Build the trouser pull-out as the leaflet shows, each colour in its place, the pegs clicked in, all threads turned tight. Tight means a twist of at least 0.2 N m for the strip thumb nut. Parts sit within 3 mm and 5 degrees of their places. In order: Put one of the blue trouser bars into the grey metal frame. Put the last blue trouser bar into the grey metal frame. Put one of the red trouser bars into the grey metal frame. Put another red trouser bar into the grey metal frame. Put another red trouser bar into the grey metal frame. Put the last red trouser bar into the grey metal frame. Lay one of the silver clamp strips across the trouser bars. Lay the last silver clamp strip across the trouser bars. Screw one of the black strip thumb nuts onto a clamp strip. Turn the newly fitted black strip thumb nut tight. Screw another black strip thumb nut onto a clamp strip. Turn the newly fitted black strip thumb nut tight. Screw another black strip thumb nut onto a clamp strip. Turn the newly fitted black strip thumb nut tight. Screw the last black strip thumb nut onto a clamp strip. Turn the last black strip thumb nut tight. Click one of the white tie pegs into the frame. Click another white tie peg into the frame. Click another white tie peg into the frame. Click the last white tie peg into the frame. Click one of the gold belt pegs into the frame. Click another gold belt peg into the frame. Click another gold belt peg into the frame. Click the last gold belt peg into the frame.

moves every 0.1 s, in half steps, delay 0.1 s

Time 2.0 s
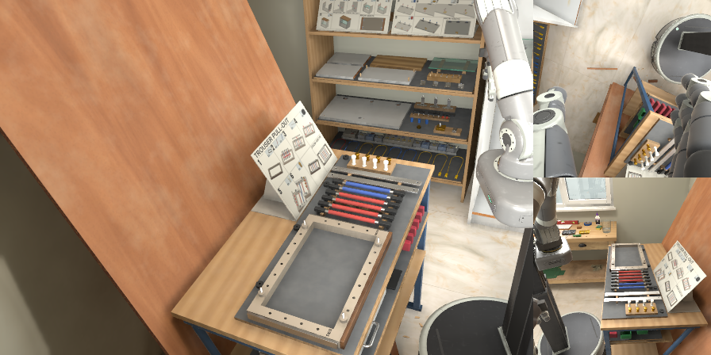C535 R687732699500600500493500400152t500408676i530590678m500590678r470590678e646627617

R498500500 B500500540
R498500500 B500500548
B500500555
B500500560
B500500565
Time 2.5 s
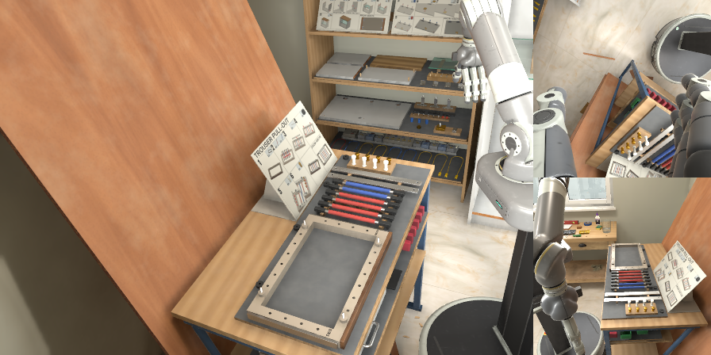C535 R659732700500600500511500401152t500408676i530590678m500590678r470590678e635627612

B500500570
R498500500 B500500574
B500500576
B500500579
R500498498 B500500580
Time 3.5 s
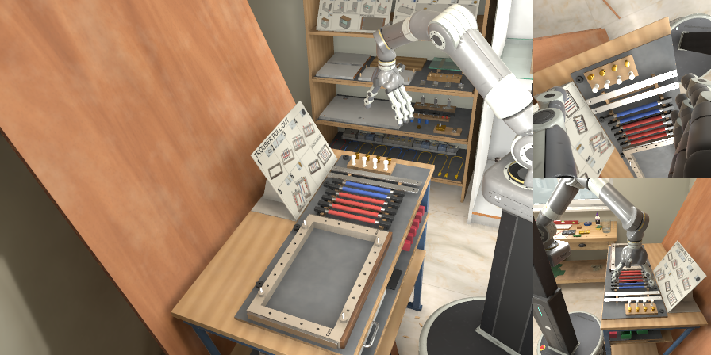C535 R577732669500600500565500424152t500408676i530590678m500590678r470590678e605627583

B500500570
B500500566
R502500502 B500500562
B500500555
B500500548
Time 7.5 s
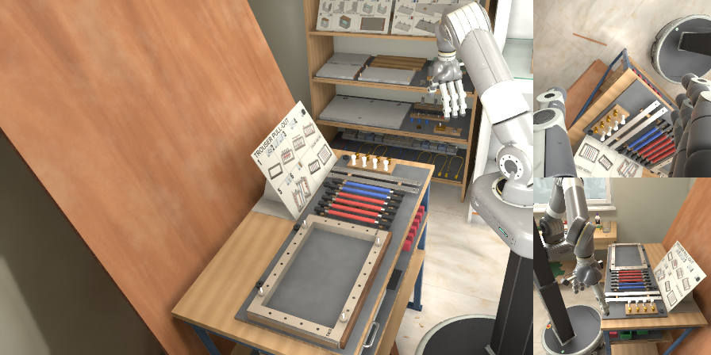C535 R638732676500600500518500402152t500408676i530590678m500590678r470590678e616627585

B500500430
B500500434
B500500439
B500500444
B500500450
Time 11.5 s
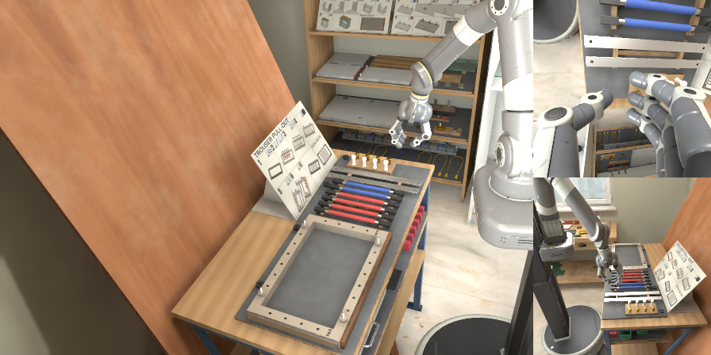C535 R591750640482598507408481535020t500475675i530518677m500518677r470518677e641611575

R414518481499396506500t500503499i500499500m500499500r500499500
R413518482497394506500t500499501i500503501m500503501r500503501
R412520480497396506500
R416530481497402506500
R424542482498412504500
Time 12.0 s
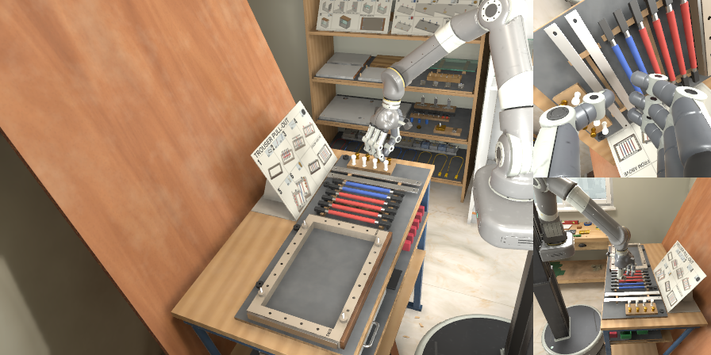C535 R567755634481597486422476442020t500477675i530520678m500521678r470521678e642625595

R445554486498436502500
R467560490498460502500
R484556496500480502500
R494546497
R500526500
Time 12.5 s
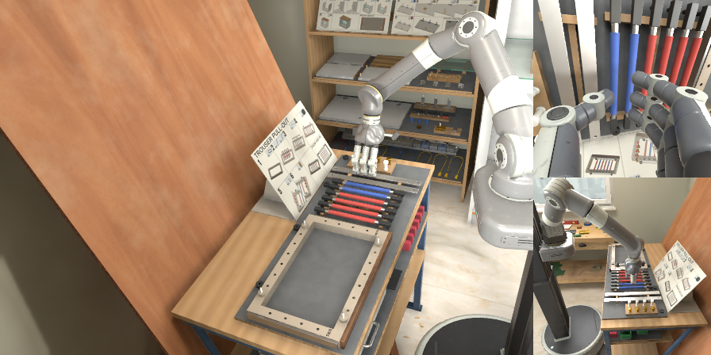C535 R556770632488597477455474415021t500477675i530521678m500521678r470521678e633642609

R502508498
hold
hold
R498514500
R498528498
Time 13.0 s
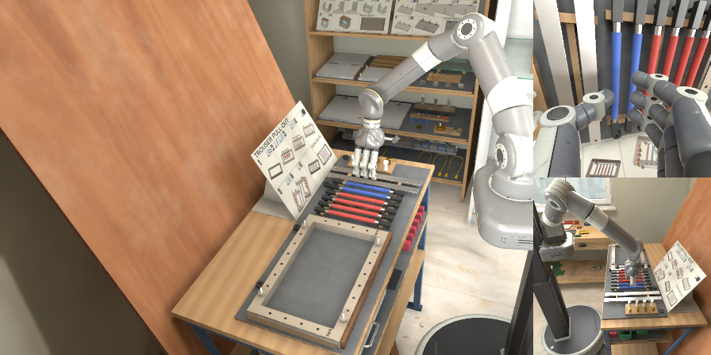C535 R556772631488597477455474415021t500477675i530521678m500521678r470521678e632643610

R500534498
R502534498
R502534498
R500532498t500503500i500496500m500496500r500496500
R498530498t500504500i500495500m500495500r500495500
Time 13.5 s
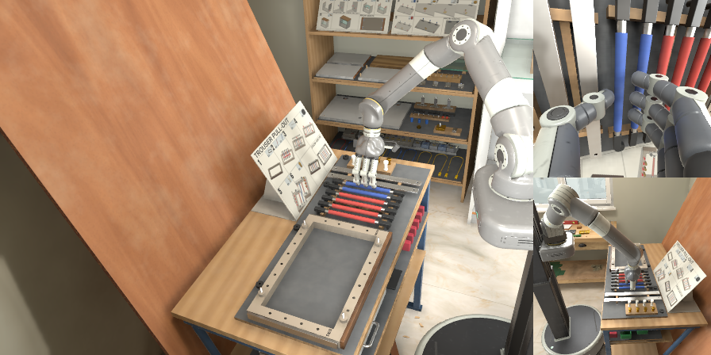C535 R556782631488597477455474415021t500477675i530521678m500521678r470521678e630648613

R500528500
R500516500t500504500i500495500m500495500r500495500
Rt500504500i500500501m500500501r500499500
Rt500502499i500499499m500499499
Rt500506497i500496498m500496498r500496498
Rt500511495i500493497m500493497r500493497
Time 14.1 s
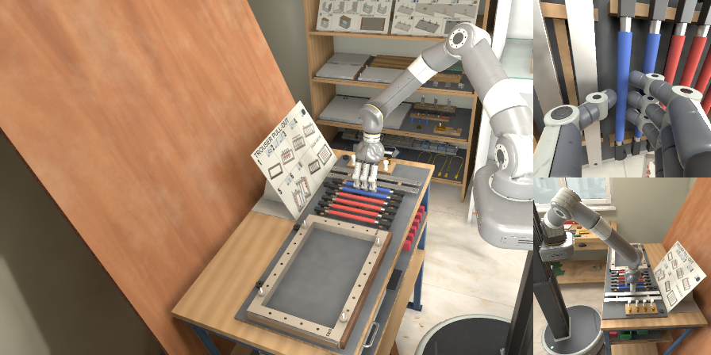C535 R556786631488597477455474415013t500481675i530516678m500517678r470517678e629652615

Rt500512495
R500496500m500493498r500493498
R500476500
R500452498e515474488
R497434492r500494498
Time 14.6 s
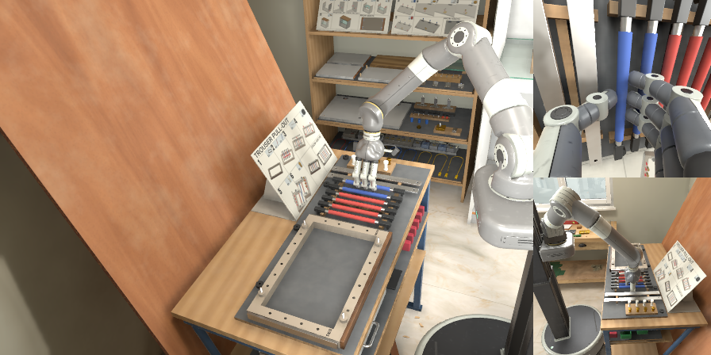C535 R556783631488597477455474415011t500481675i530516678m500516678r470515678e629650614

R488426479
R475436455
R463454430
R451476410
R445492395
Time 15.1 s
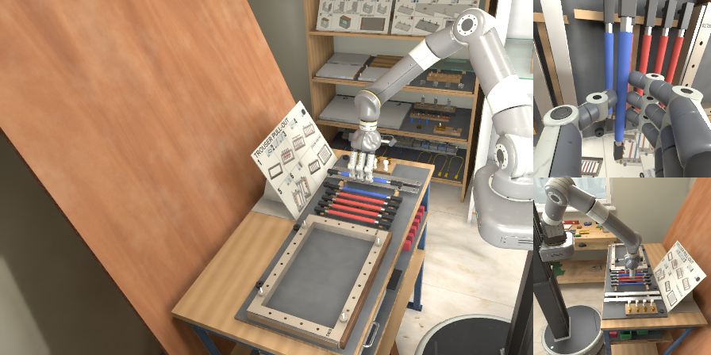C535 R550767619488597478455475415011t500481675i530516678m500516678r470515678e630638606

R441498391
R442498389
R442500389
R441500391
R442498389
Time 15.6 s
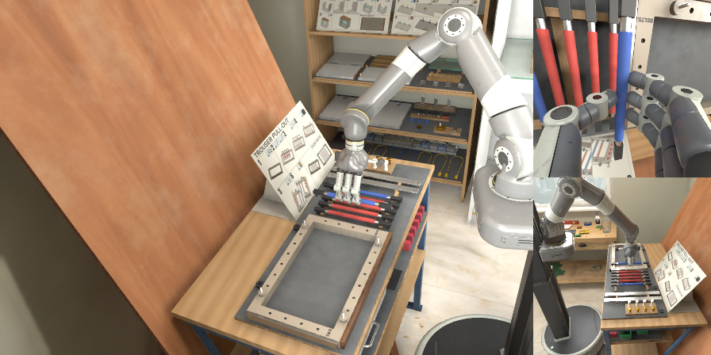C535 R533767588488597477455475415011t500481675i530516678m500516678r470515678e616633598

R442498389
R444498389e441500465
R443500391
R441500391
R442498389
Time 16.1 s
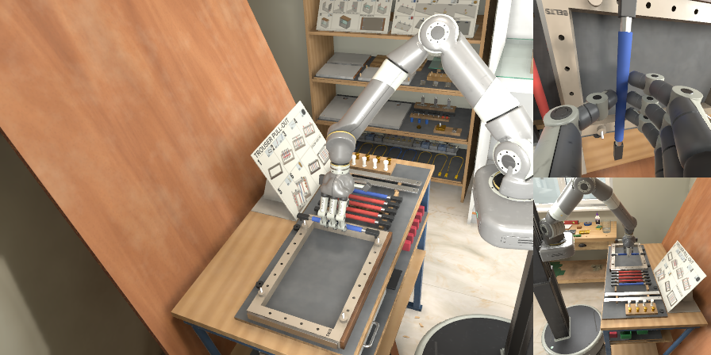C535 R517767557488597477455475415011t500481675i530516678m500516678r470515678e598632587

R442498389
R442498389
R443498393
R447500400
R457508417
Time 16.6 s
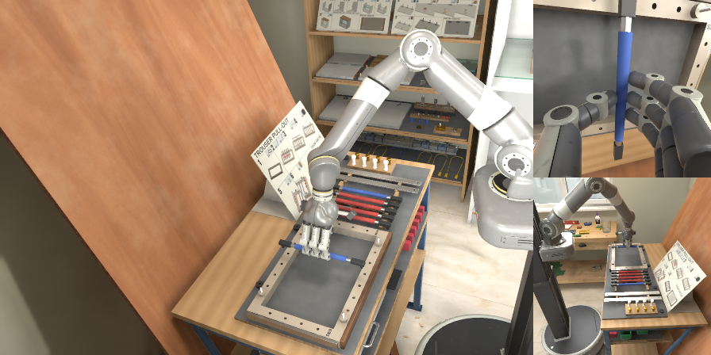C535 R501767527489597477455475415011t500481675i530516678m500516678r470515678e580635572

R469518438
R480530462
R488540481
R495542491
R500536498
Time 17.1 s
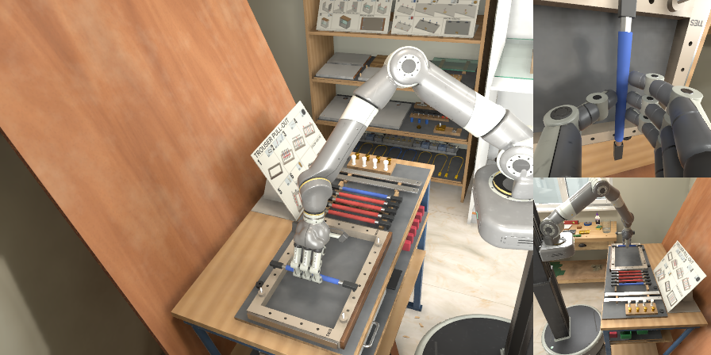C535 R495775514489597477455475415011t500481675i530516678m500516678r470515678e570641562

R500520502
R500506500
hold
hold
R500500500
R498502502500498500500
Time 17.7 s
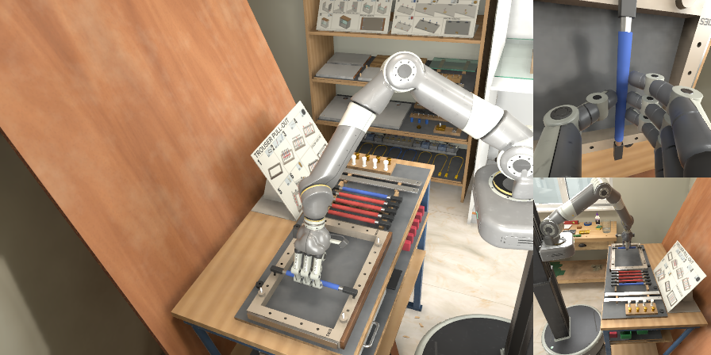C535 R495779514488597477455474415011t500481675i530516678m500516678r470515678e567644562

R498506502
R500508500
R502508500
R502508500
hold
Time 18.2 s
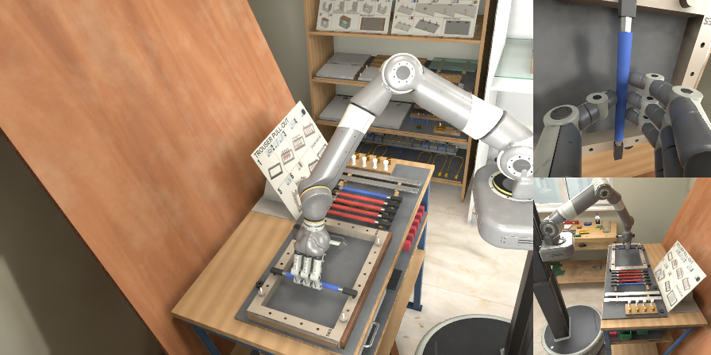C535 R494780514488597477455474414011t500481675i530516678m500516678r470515678e566646562

hold
hold
R500510500t500508497i500495498m500495498r500495498
R500520500t500503499i500498499m500498499r500498499
R500516500t500499500i500501500m500501500r500501500
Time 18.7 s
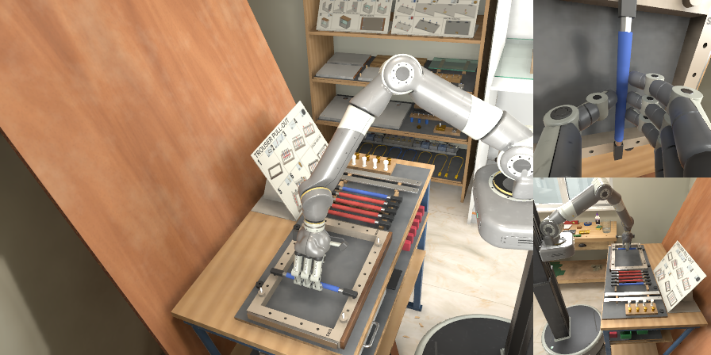C535 R494782514488597477455474414011t500481675i530516678m500516678r470515678e566647562

Rt500498500i500502500m500502500r500502500
Rt500498500i500503500m500503500r500503500
hold
Rt500499500
hold
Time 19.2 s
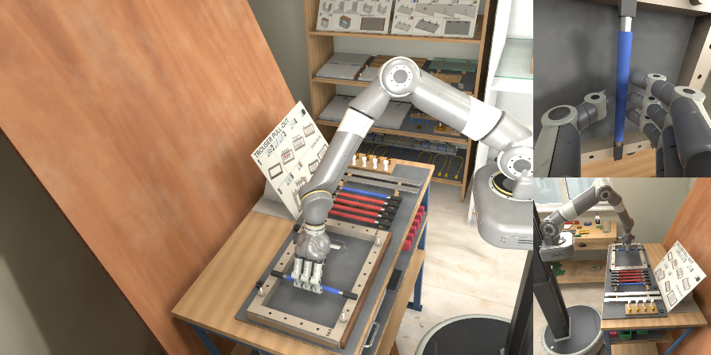C535 R494784514488597477455474414017t500478675i530519678m500519678r470518678e565648562

R500494500i500501500m500501500r500501500
R500474500i500502500m500502500r500502500
R502450502
R508434515t500499500
R517430532
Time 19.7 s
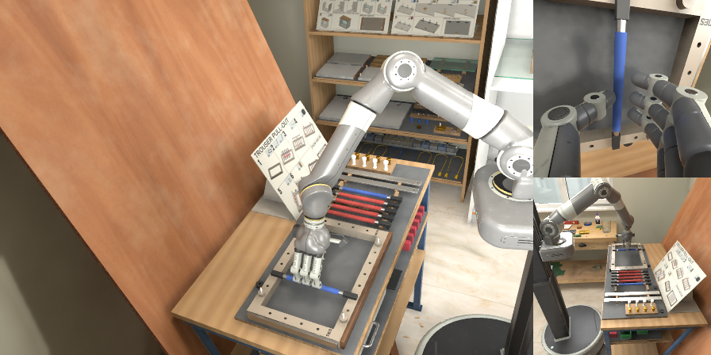C535 R495776514488597477456474414019t500478675i530521678m500520678r470520678e567644562

R533450564
R548476592e558474561
R557492609
R560498615
R562502615
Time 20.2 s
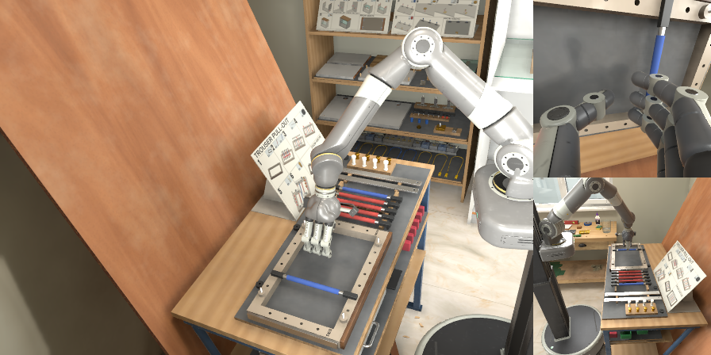C535 R506767537488597477455474414020t500477675i530521678m500521678r470521678e582634574

R562502615
R562500615
R560500615
R560500615
R562502615
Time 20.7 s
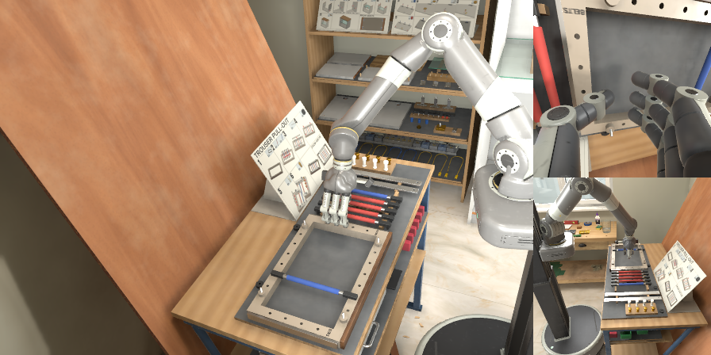C535 R525767572488597477456474414020t500477675i530521678m500521678r470521678e605632592

R562502615
R562500615
R560500615
R560500613e559518533
R557502609
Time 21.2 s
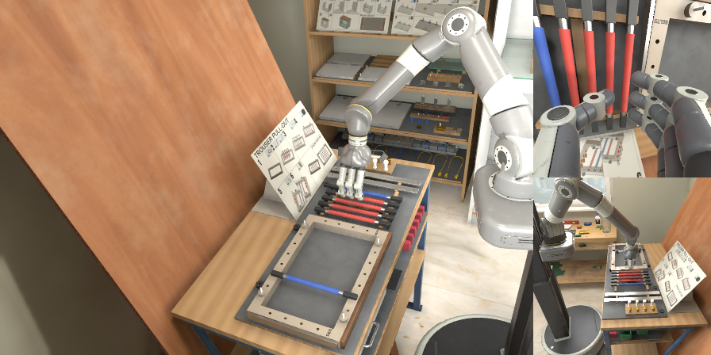C535 R540767601488596477456474414020t500477675i530521678m500521678r470521678e619634601

R553508600
R540526577
R527544549
R513548526
R505542511502502500500
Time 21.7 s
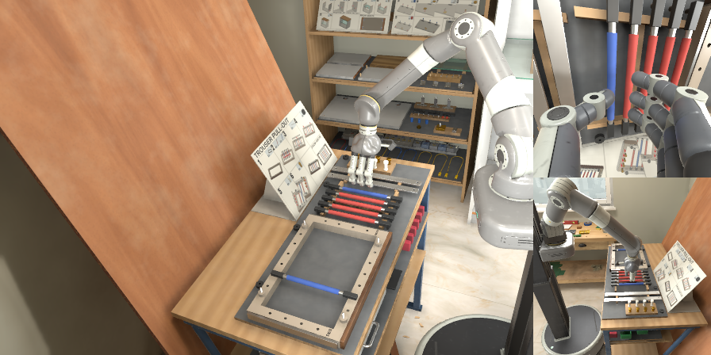C535 R551774622488596476456474414020t500477675i530521678m500521678r470521678e629642609

R502526502
hold
hold
hold
R500516498
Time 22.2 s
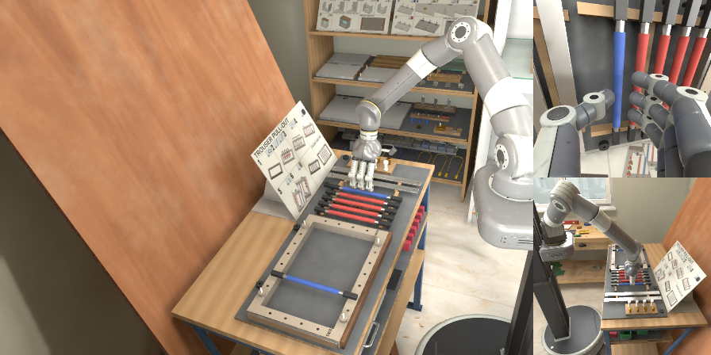C535 R552779623488597477455474415020t500477675i530521678m500521678r470521678e628645611

R500532498t500503500i500497500m500496500r500496500
R500538500t500504500i500496500m500495500
R500532500i500496500r500495500
R500518498t500504500i500496500m500495500r500495500
Rt500499500i500501500m500499500r500501500
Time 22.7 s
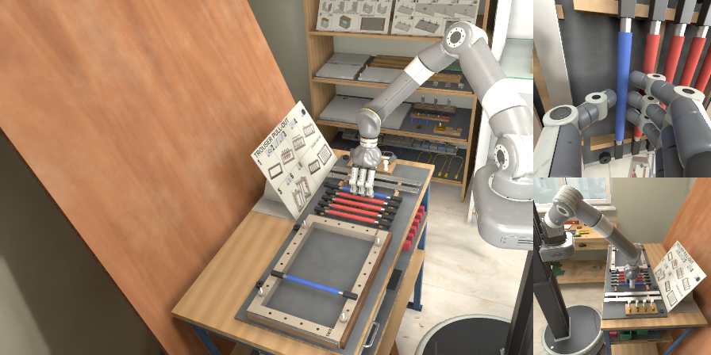C535 R552786623488597477455474415014t500480675i530517678m500517678r470517678e626650613

Rt500504499i500499500m500498499r500498499
Rt500509497i500496499m500495498r500496498
Rt500513495i500494498m500493497r500493497
hold
R500496500i500494498m500492498r500492498
R500474500r500493498
R498448498
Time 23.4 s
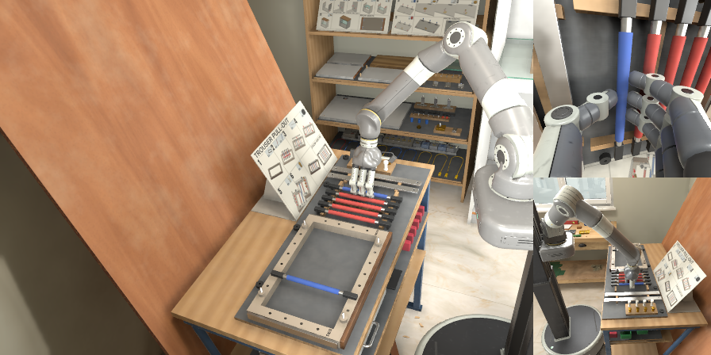C535 R552786623488597477455474415011t500482675i530516678m500516678r470516678e626650613

R493428489
R487422474
R472438447
R457460417
R443480395e463478474
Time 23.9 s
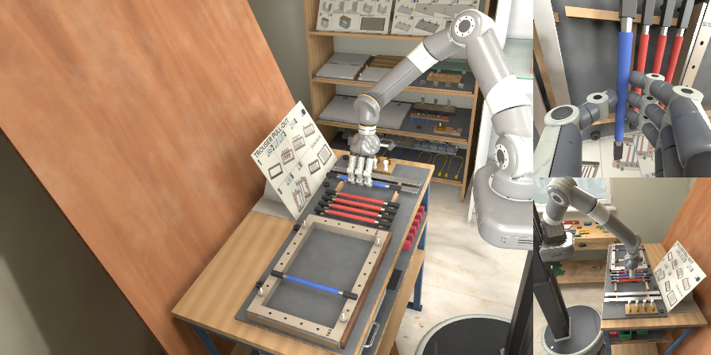C535 R549769616488597478455474415011t500482675i530516678m500516678r470516678e627638606

R438494385e450486474
R438500383
R438500383
R438498383
R438498383
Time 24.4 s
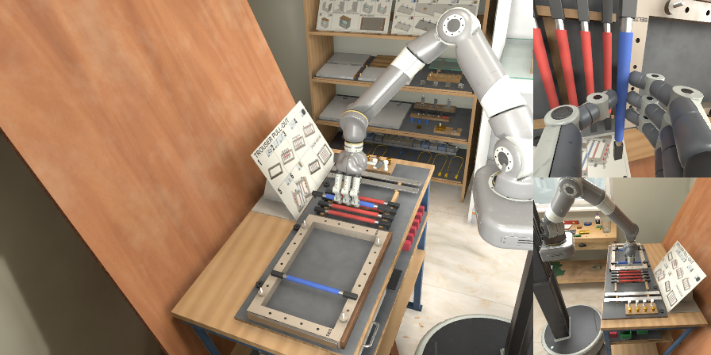C535 R532767585488597478455475415011t500482675i530516678m500516678r470516678e613633597

R440500385
R442500389
R450506404
R460514423
R473528451
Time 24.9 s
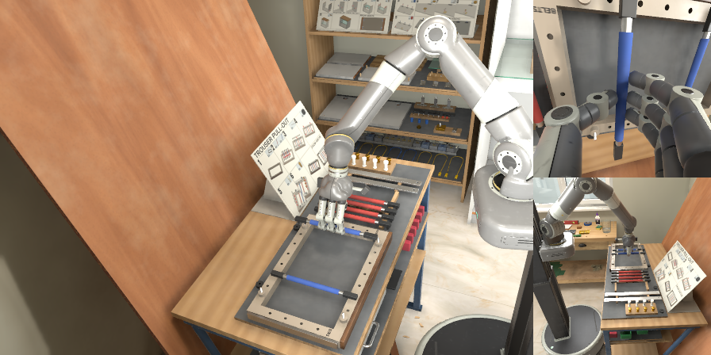C535 R516768555488597478455475414011t500482675i530516678m500516678r470516678e594633585

R487540474
R495544489
R498540498
R500522500
hold
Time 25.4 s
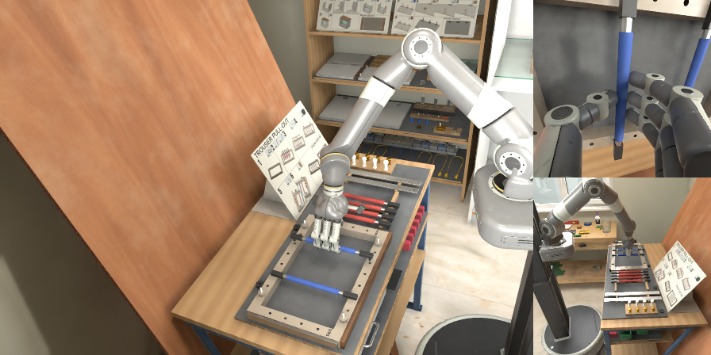C535 R512778547488597477455474415011t500482675i530516678m500516678r470516678e585639582

hold
hold
R500502502500498500500
R500504502
R500504500
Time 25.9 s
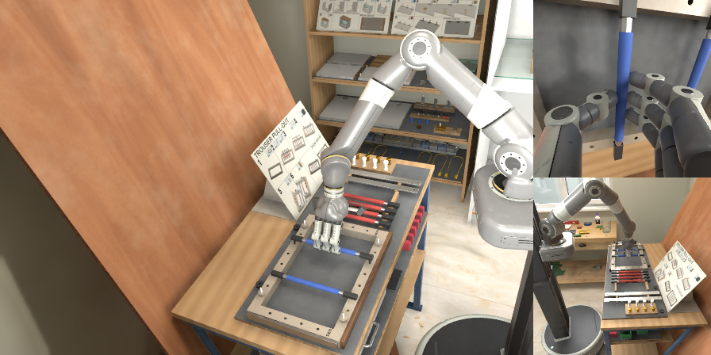C535 R512779547488597477456474414011t500482675i530516678m500516678r470516678e584640583

R500506500
R500508500m500492497
R500508500
R500506500
hold
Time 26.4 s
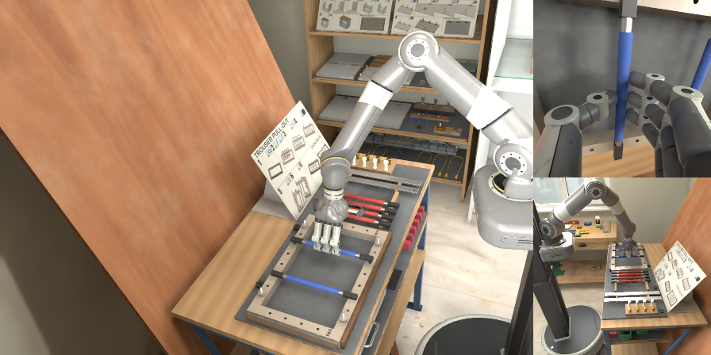C535 R512781547488597477456474414011t500482675i530516678m500516678r470516678e583641583

hold
hold
R500510498t500506498i500497499m500496498r500497499
R500518498t500501500i500499500m500499500r500499500
R500514500t500498500i500502500m500502500r500502500
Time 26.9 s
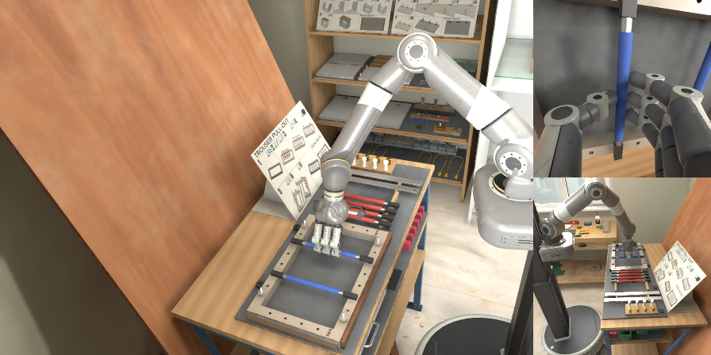C535 R512783547488597477456474414011t500481675i530516678m500516678r470516678e583641583

Rt500498500i500503500m500503500r500503500
Rt500498500i500503500m500503500r500503500
hold
Rt500499499
Ri500501500
R500496500m500502500r500502500
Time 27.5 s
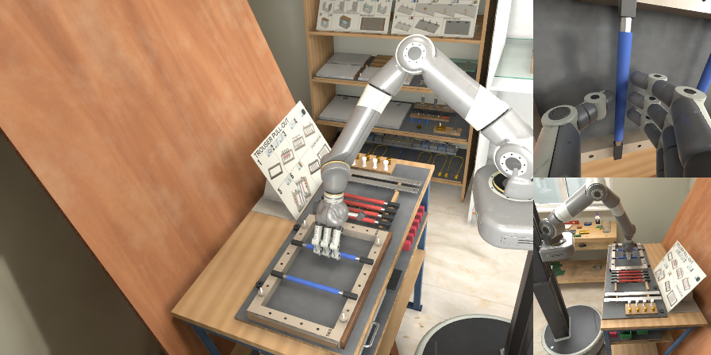C535 R512784547488597477456474414018t500478675i530520678m500519678r470519678e582642583

R500476500t500499501i500501500
R502452502t500499501
R509434513
R517432530
R532452560
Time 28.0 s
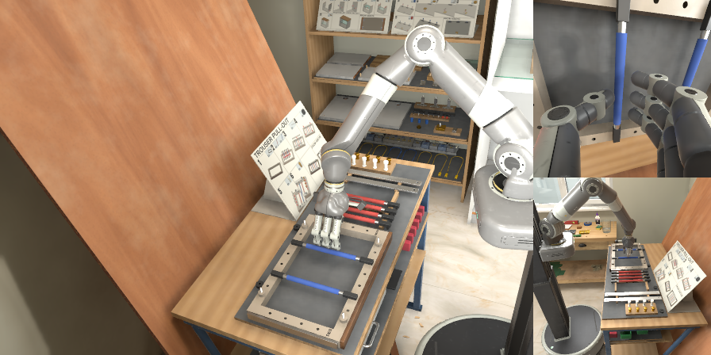C535 R513772549488597478456474414021t500477676i530521678m500521678r470521678e587637582

R545476587
R555492607
R558498611e569504552
R560500611e569508550
R560500613
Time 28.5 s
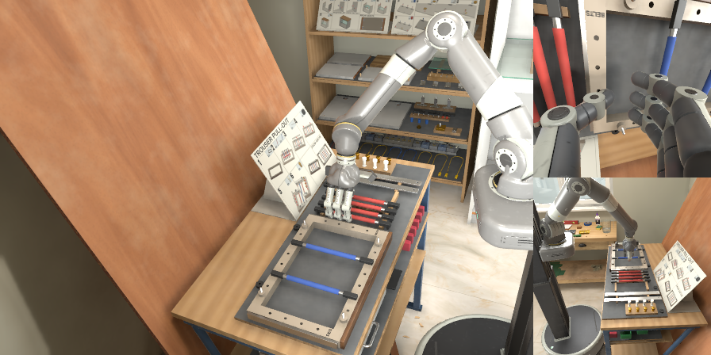C535 R528767578488597477456474414021t500477676i530521678m500521678r470521678e609633595

R560502613
R558502611500502498500
R555502605
R552508596
R538526573
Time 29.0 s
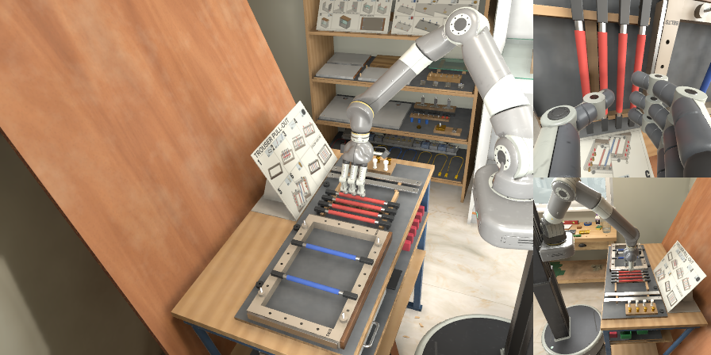C535 R543768606488597477455474415021t500477676i530521678m500521678r470521678e622635602

R525544549
R512550523
R503542508
R502524500
R500506498
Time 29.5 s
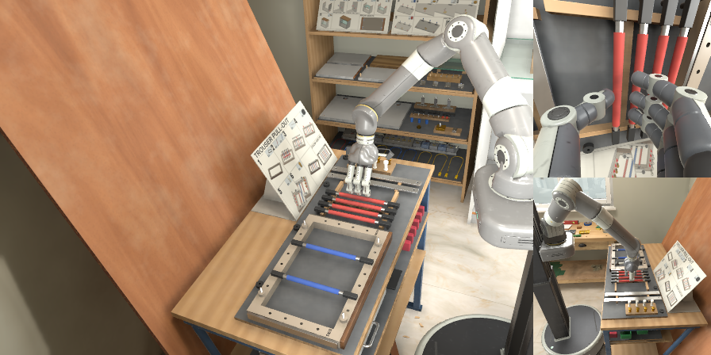C535 R548778615488597477455474415021t500477676i530521678m500521678r470521678e625643609

hold
hold
R500516500
R500532500t500504500i500496500m500495500r500496500
R500536500t500505500i500495500m500494500r500495500
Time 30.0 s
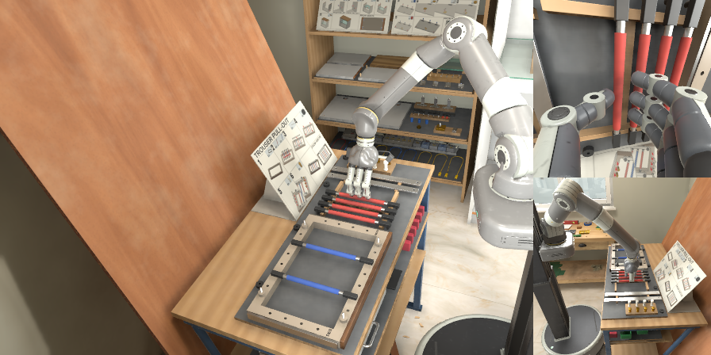C535 R548781615488597477455474414021t500477676i530521678m500521678r470521678e624644610

R500532500t500505500i500495500m500494500r500495500
R498518500t500505500i500496500m500496500r500495500
Rt500503499i500498499m500497499r500498499
Rt500508496i500496498m500494497r500496498
Rt500513494i500493497m500492496r500494497
hold
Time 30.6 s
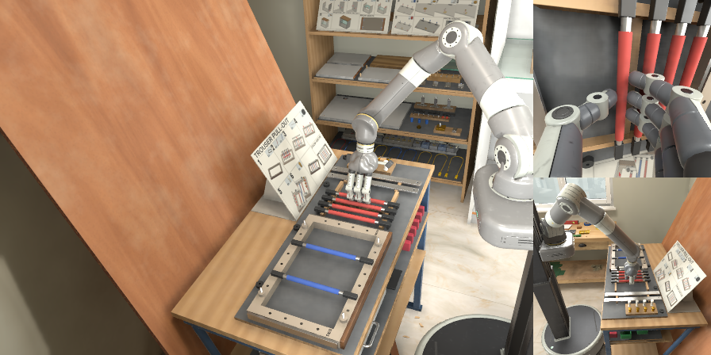C535 R547786615488597477455474414012t500481676i530517678m500516679r470516678e622648612

Rm500492497r500493498
R502496500
R500474500
R498448498
R495430489
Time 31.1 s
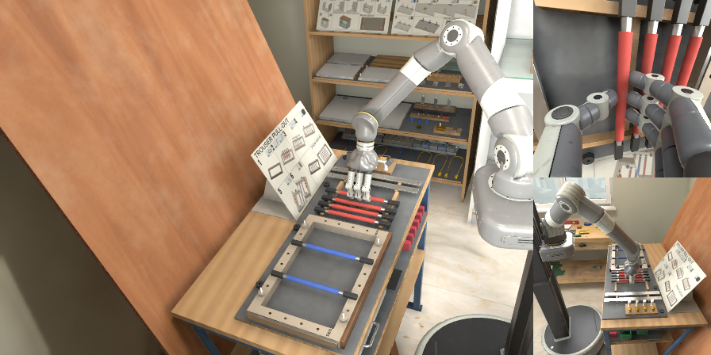C535 R548783615488597477455474415011t500482675i530516678m500516678r470516678e622647611

R487426474
R471438449
R458456421e481470470
R447478400e463480472
R442494389
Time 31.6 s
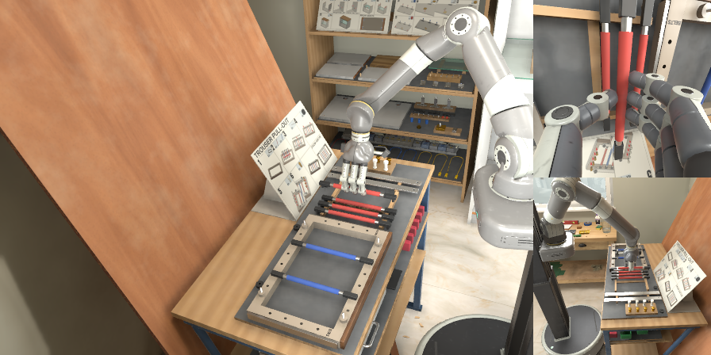C535 R540767601488597478455475414011t500482675i530516678m500516678r470516678e622635602

R438500385
R440500385
R440498385
R440498385
R438500385
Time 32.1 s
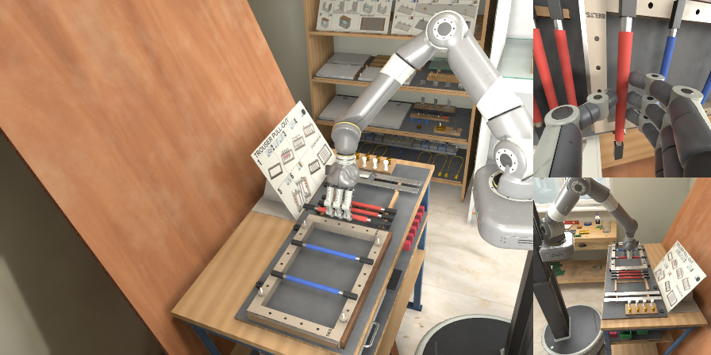C535 R523767569489597477455475414011t500482675i530516678m500516678r470516678e605632592

R440500387
R438498385
R438498385
R440500385
R440500385
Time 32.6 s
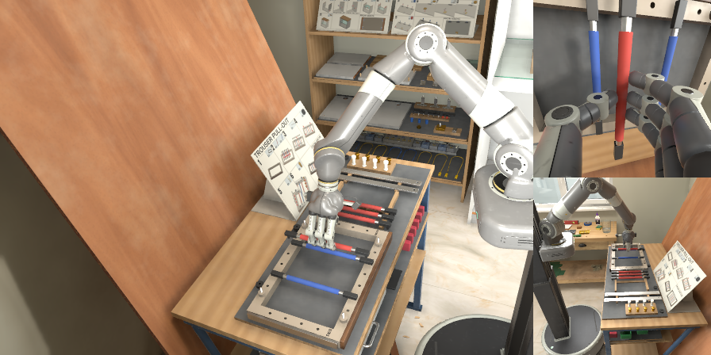C535 R506767537489597477455475414011t500482675i530516678m500516678r470516678e586634577

R440498387
R443500391
R452506408
R463514430
R477528455e468530478
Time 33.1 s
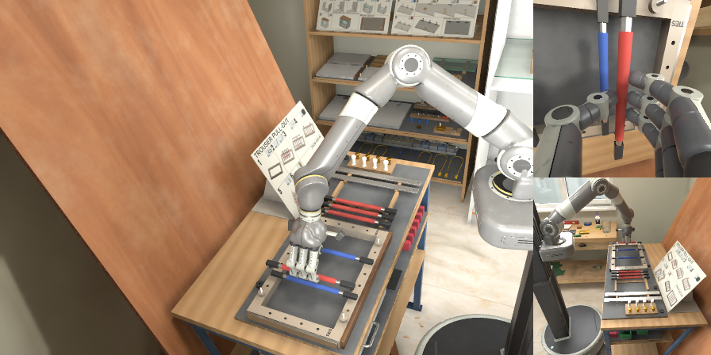C535 R491768508489597477455475414011t500482675i530516678m500516678r470516678e570640560

R487540474
R493542491
R498538498
R502522502
R502506502
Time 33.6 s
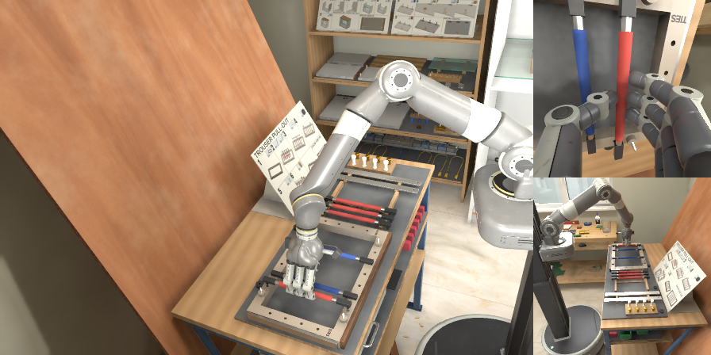C535 R489778503489597477455475414011t500482675i530516678m500516678r470516678e563648556

hold
hold
R498500500
R498502500500498500500
R500506500
R500508500
